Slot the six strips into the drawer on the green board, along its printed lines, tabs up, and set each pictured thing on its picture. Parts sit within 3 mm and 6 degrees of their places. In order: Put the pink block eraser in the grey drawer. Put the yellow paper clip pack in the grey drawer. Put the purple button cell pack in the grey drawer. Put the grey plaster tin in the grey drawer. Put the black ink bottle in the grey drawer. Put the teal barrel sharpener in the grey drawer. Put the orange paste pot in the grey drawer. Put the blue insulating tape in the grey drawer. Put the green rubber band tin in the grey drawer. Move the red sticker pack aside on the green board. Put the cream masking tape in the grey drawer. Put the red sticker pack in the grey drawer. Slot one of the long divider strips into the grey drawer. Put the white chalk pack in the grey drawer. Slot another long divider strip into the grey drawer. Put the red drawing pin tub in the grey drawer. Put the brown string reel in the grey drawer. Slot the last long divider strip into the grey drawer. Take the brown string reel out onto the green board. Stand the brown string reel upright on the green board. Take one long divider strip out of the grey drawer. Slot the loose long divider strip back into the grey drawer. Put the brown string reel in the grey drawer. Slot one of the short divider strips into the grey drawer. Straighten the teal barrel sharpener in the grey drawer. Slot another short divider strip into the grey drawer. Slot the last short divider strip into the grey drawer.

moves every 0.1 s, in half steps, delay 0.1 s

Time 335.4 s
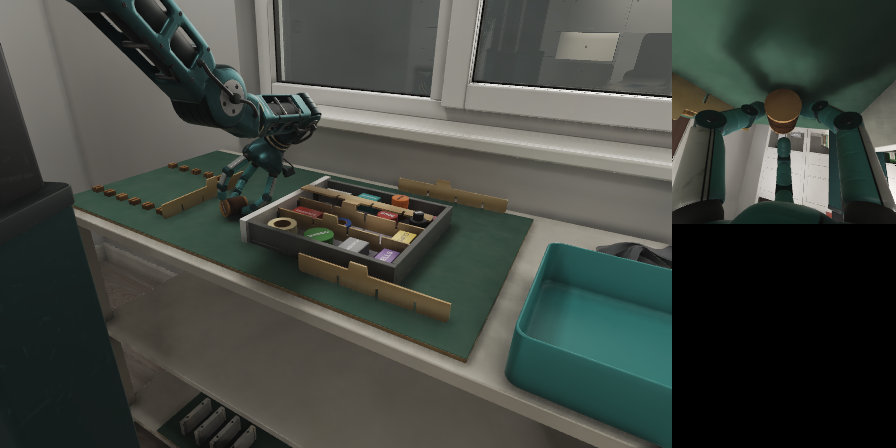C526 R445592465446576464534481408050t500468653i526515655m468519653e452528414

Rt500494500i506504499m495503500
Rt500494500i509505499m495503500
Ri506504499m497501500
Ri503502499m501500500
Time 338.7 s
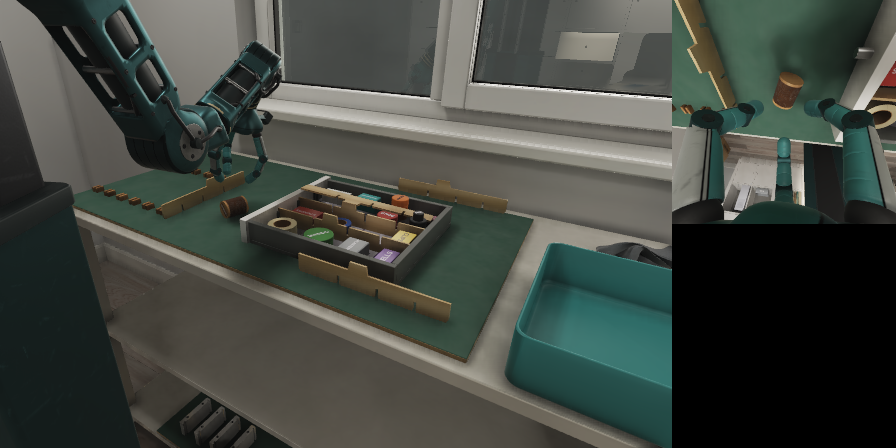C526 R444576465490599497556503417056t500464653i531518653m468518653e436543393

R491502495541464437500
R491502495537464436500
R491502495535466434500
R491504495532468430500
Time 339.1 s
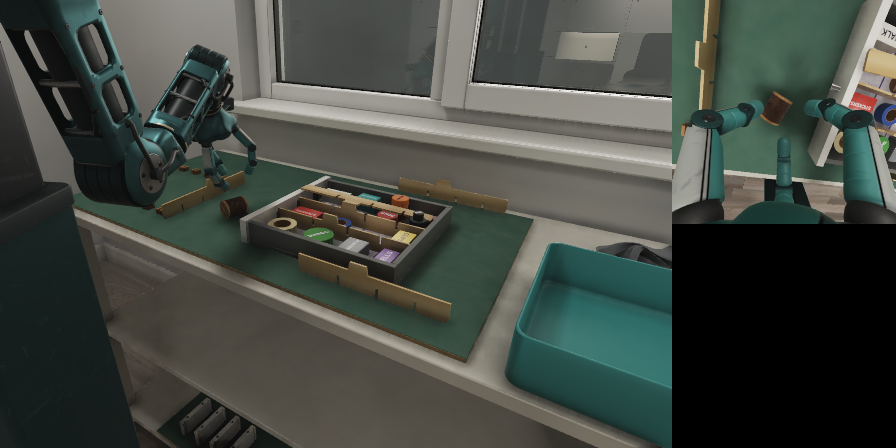C526 R443576465531591528575495435056t500464653i531518653m468518653e427548375

R493506495528472429500
R493508495524476428500
R495508495520480432500
R495506497517484449500
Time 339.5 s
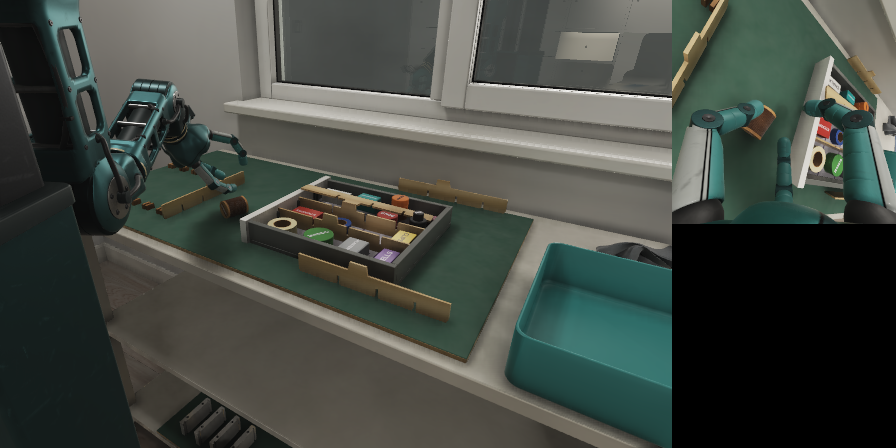C526 R443577465562559552577467446056t500464653i531518653m468518653e426549360

R498504498509490468500
R498502500504496485500
hold
hold
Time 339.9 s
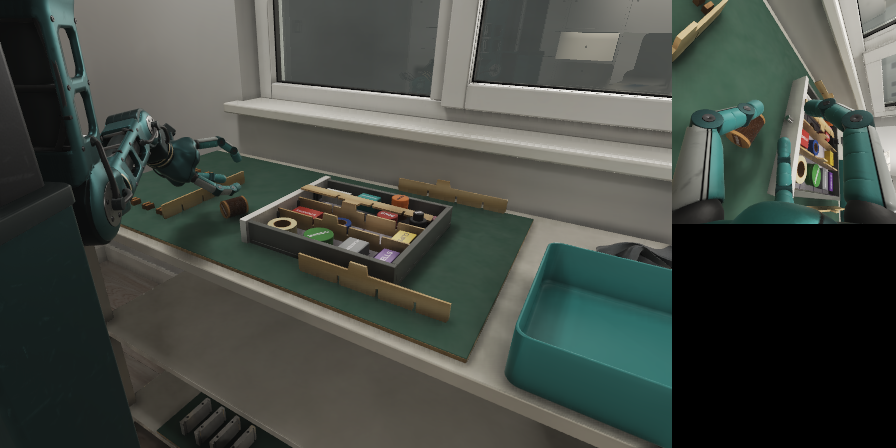C526 R442577465569542559572455448056t500464653i531518653m468518653e426549357

R500500500500500500500
hold
R500502500
R500508498
R500516498
R500530498500498500500
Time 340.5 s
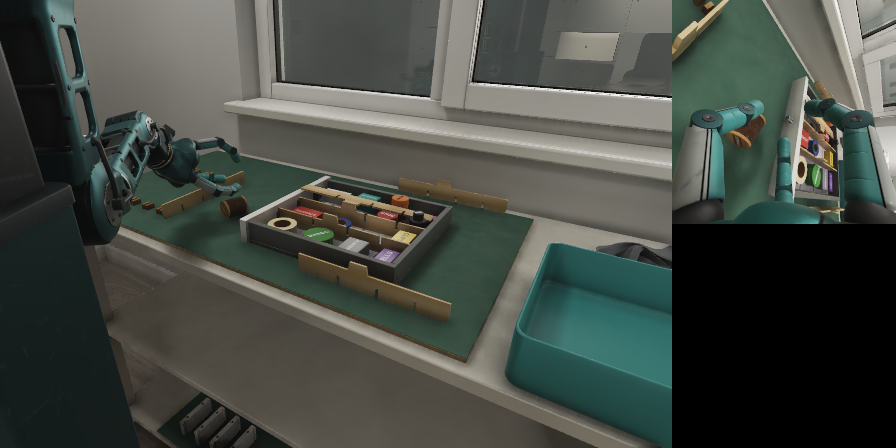C526 R442578465569542559572454448056t500464653i531518653m468518653e426549357

R500542498500496500500
R500546498
R500544500
R498538500
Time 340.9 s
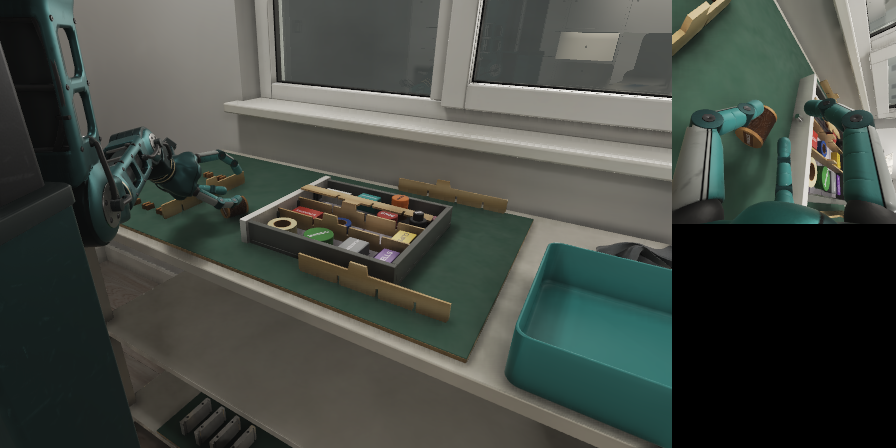C526 R442586465568542560573454449056t500464653i531518653m468518653e426549356

R500530500
R500520500
R500510500
hold
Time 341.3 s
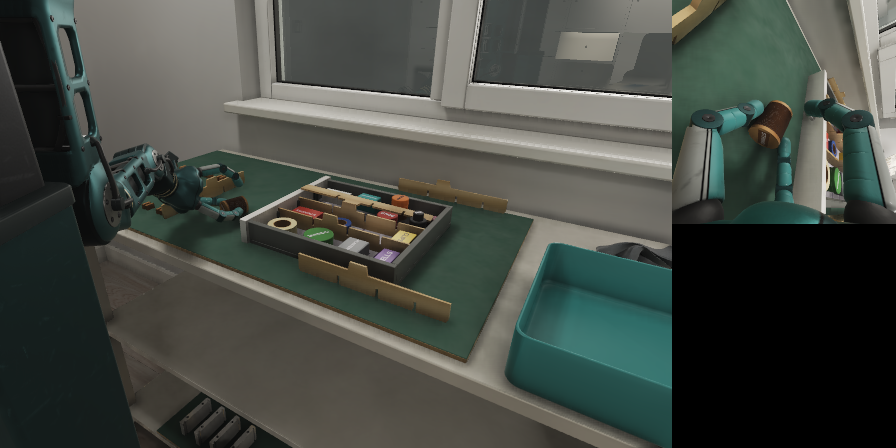C526 R442591465568542560573454449056t500464653i531518653m468518653e426549357

hold
R500500500t500505500m505497501
Rm504498501
Rm505497501
Rm506497500
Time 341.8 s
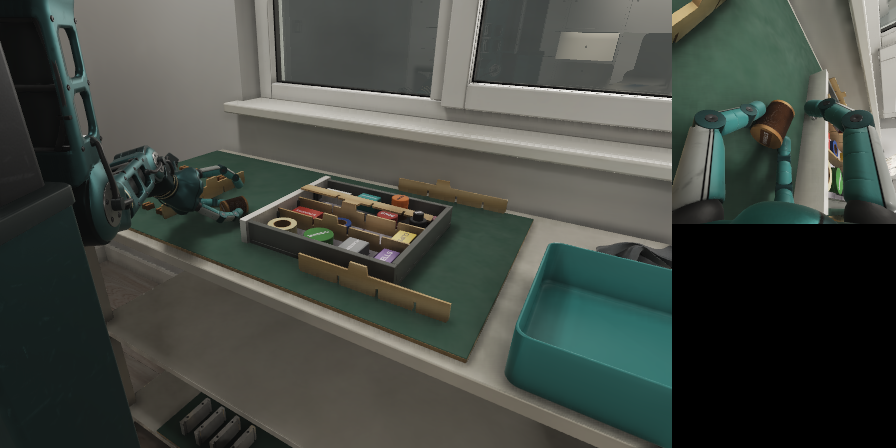C526 R442592465568542560573454449050t500468653i531518653m472516653e426549357

Rm506496500
Rt500501499m507496499
Rt500503499m507496499
Rt500504498
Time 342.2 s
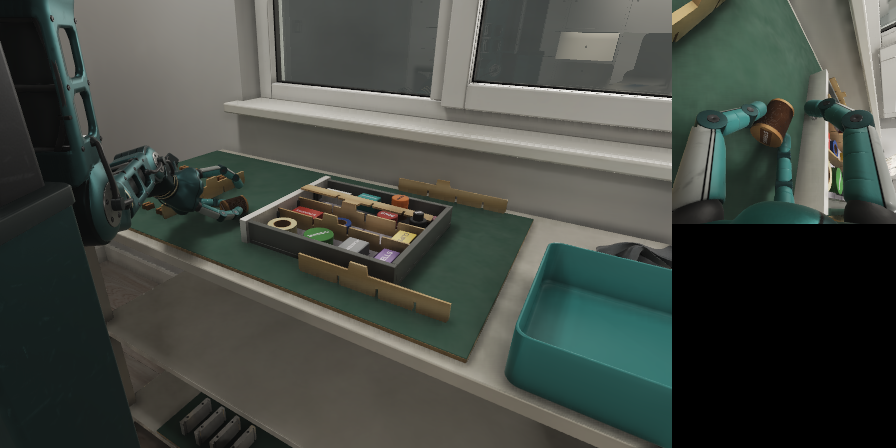C526 R442592465568542560573454449048t500467653i531518653m476514654e426549357

Rt500506498
Rt500508498m505497498
Rt500509498
hold
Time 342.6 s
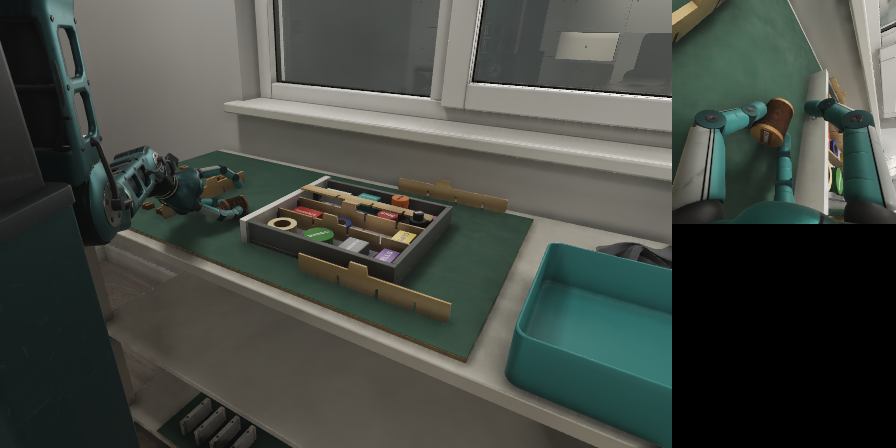C526 R442592465568542560573454449047t500469652i531518653m475514655e426549357

hold
R500496500
R500488500
R498470500
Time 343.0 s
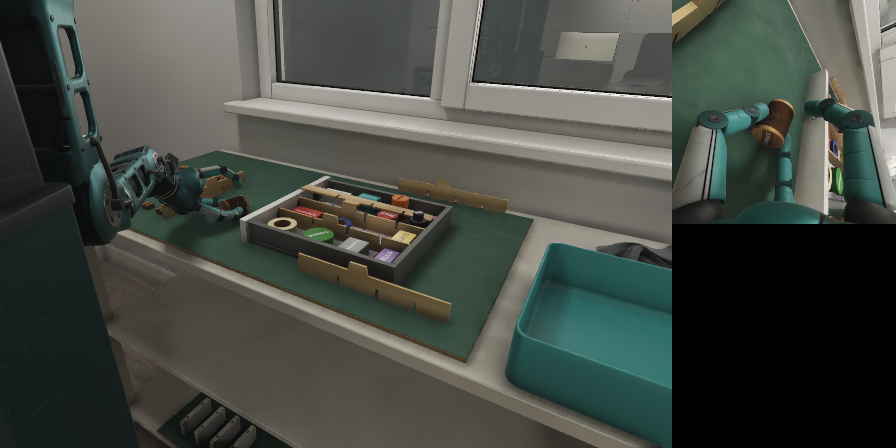C526 R442591465568542560573455449047t500470652i531518653m474515655e426549357

R498452500
R500432500497500505500
R502424500492500513500
R506438499482504529500
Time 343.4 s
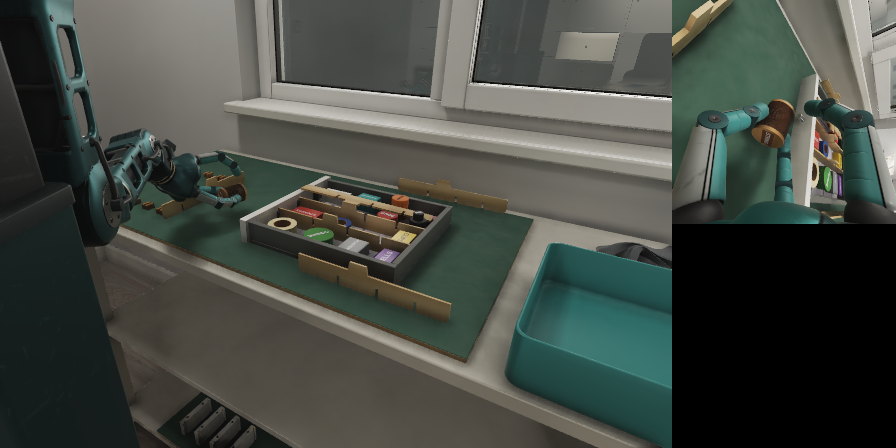C526 R442580465567545560574455450047t500470652i531518653m474515655e426549357

R510462497470506543500
R512478498464506554500
R512484498460506559500
R514490498459508561500
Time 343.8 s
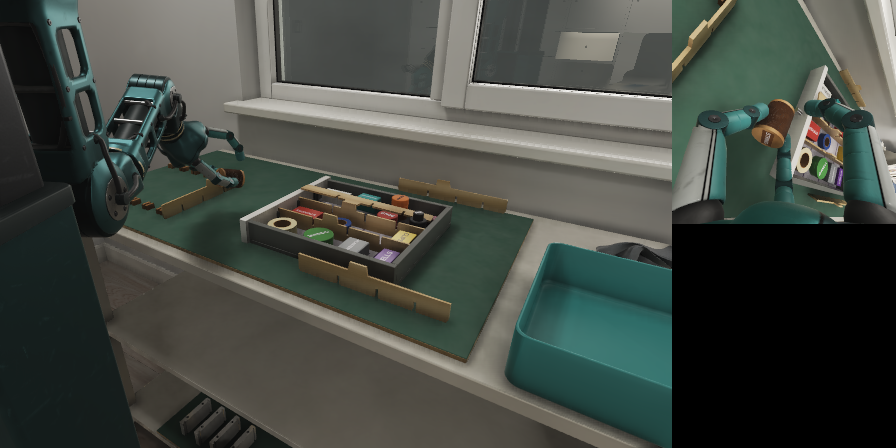C526 R443574463549574545585471456047t500470652i531518653m474515655e426549370

R514496496459508561500
R516502496457510561500
R516508496456510559500
R516512498456510559500
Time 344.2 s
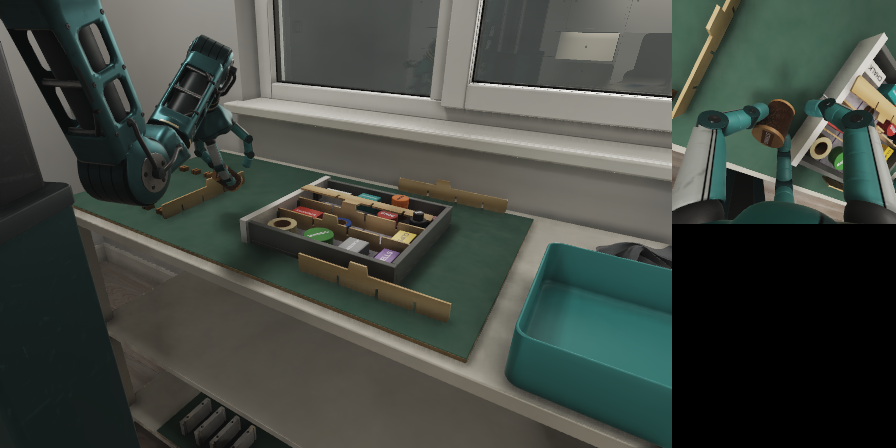C526 R445574462514597518590495456047t500470652i531518653m474515655e435545390

R514516498456508557500
R514518496459508553500
R512520496466508545500
R508514497475506534500
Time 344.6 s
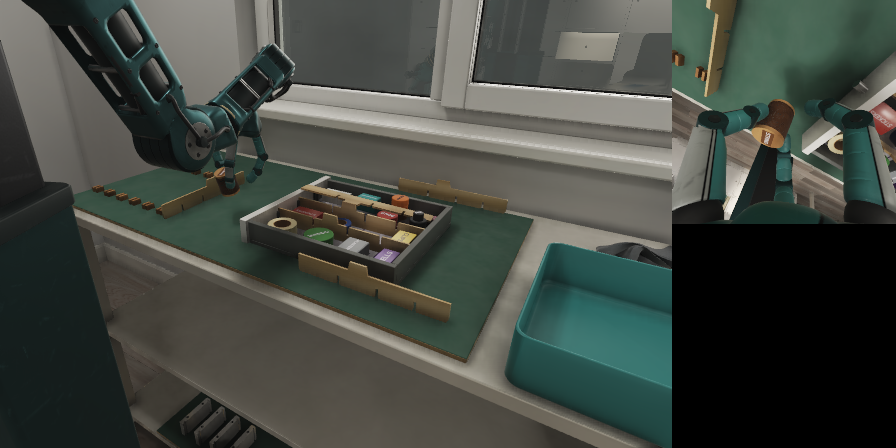C526 R446577460476596488585515449047t500470652i531518653m474515655e446537402

R504506497485504520500
R502502498493502509500
hold
R500500500500500500500
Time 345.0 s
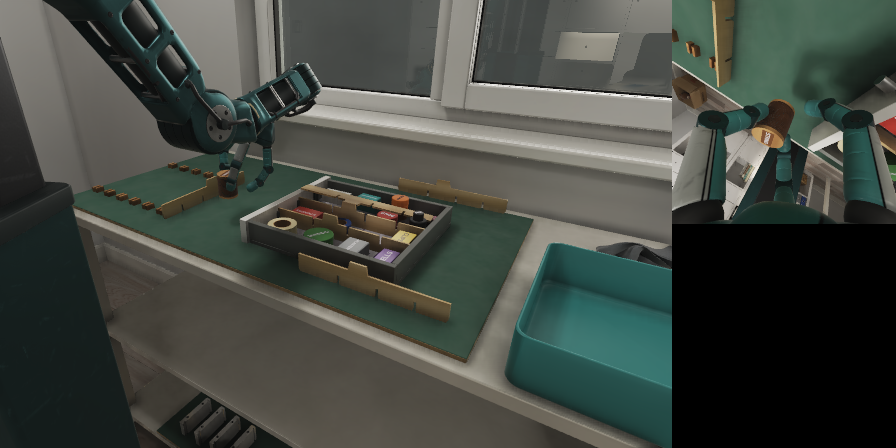C526 R447578460463591480581521445047t500470652i531518653m474515655e449535405

hold
R500500502
R500506502
R502516502
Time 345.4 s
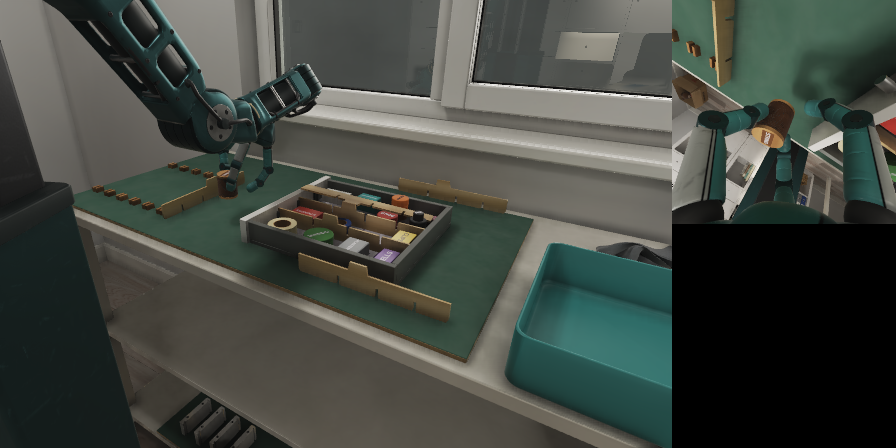C526 R447579460463591480581521445047t500470652i531518653m474515655e449535405

R502530502
R505540503
R502544502
R502542502
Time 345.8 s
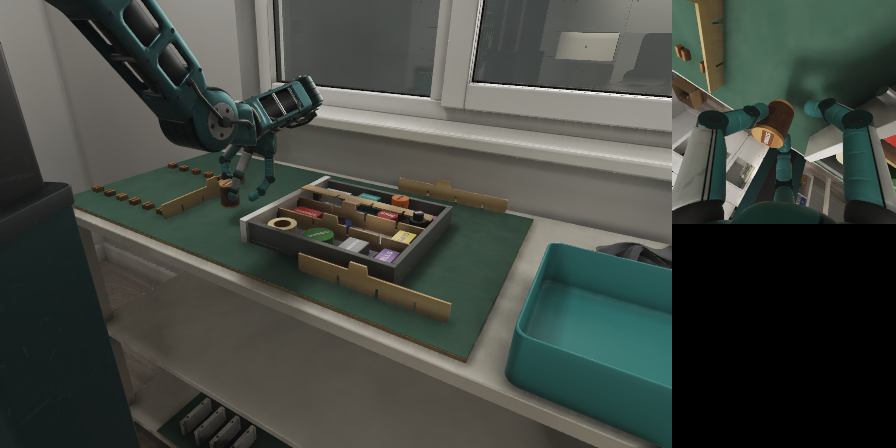C526 R448586460463591480581521445047t500470652i531518653m474515655e450534406

R500536500
R500528500
R500520500
R500512500
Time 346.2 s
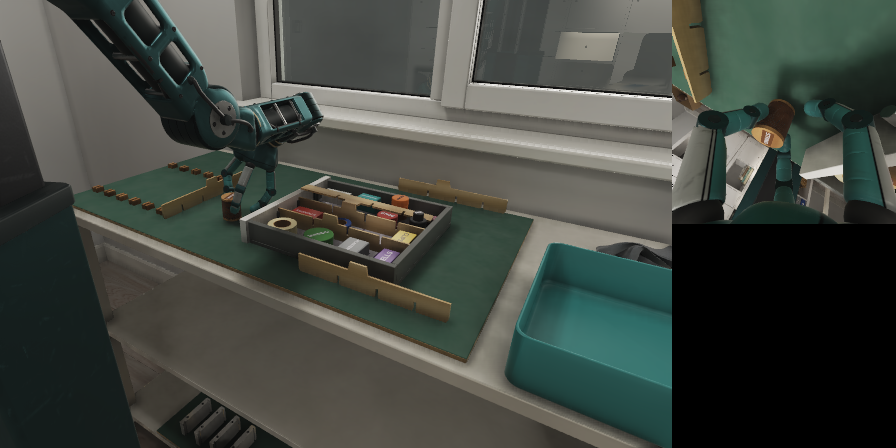C526 R448592460463591480581521445047t500470652i531518653m474515655e450534406

hold
hold
hold
Rt500499500m504498499
Rt500501500m501500500
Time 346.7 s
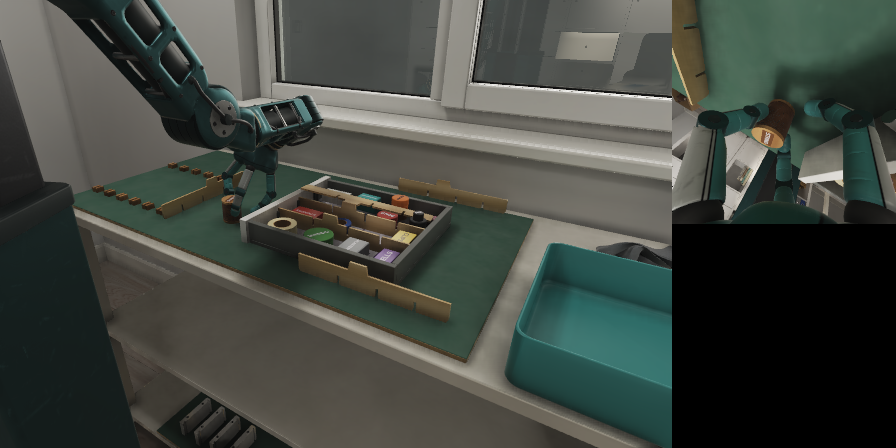C526 R448593460463591480581521445047t500470652i531518653m474515655e450534406

Rt500499500i501501500m499501500
Ri502501500m498501500
Rt500498500i503502500m498501500
Rt500497500i503502500m498501500
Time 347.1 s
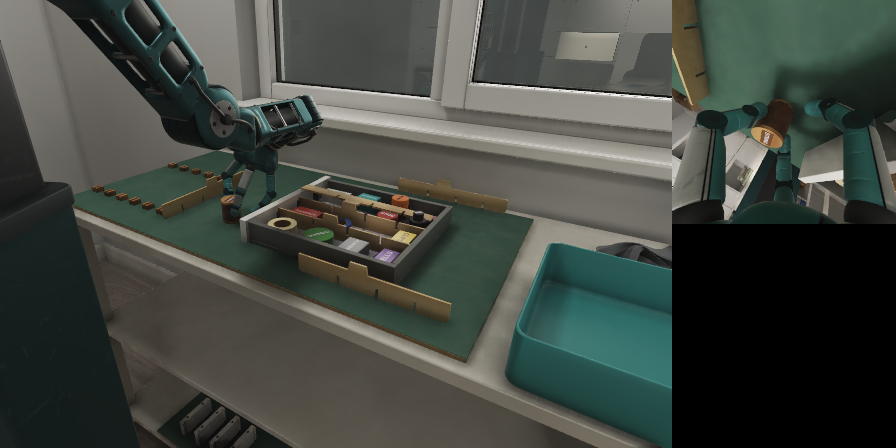C526 R448593460463591480581521445052t500468652i533519653m472516655e450534406

Rt500492500i506504500m492505498
Ri504502500
Ri502501500m495503498
Ri499499500
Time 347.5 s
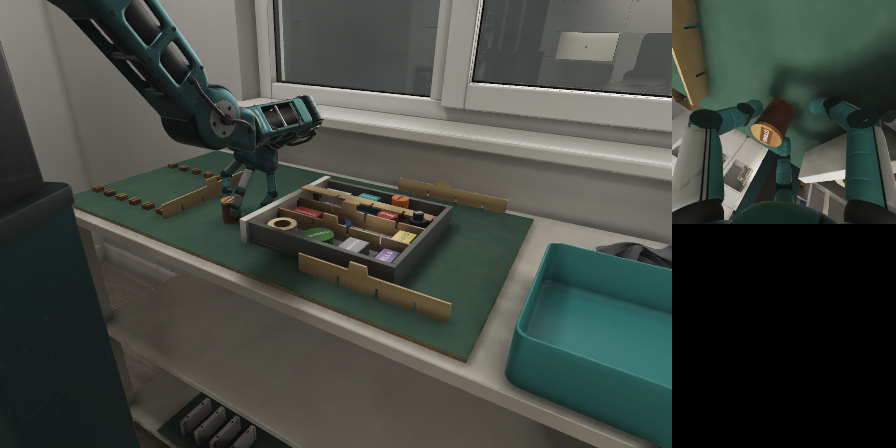C526 R448593460463591480581521445064t500461653i537521653m466520653e450534406

hold
Ri498499500
Ri498499500m501500500
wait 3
R500498500
R500494500
R500486498
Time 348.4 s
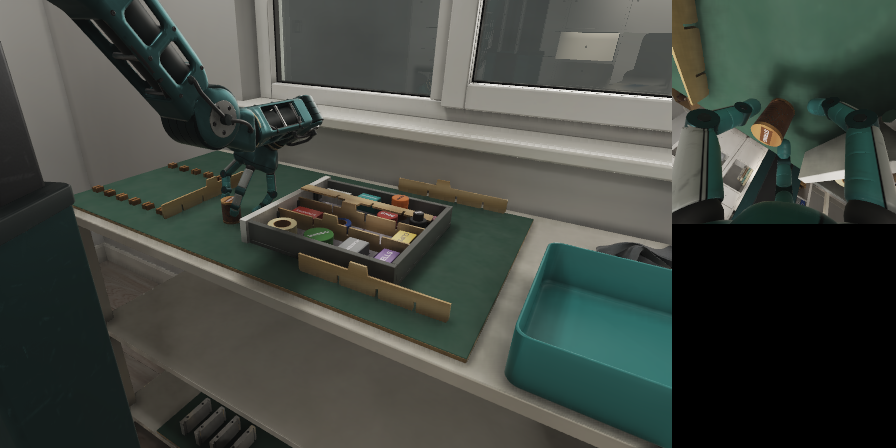C526 R448593460463591480581521445063t500460653i535520653m466520653e450534406

R500478498500502500500
R500470498
R500460498
R500452500
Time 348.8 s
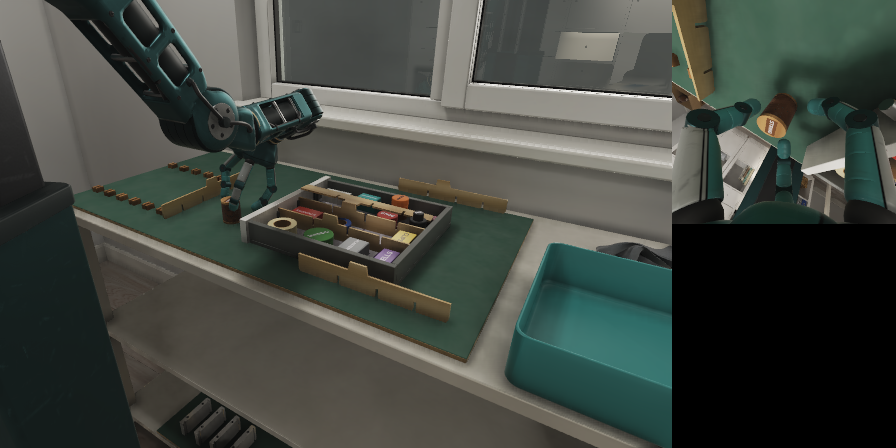C526 R448588460463591480581521445063t500460653i535520653m466520653e450535405

R500450500
R500456500
R498468500
R498482500
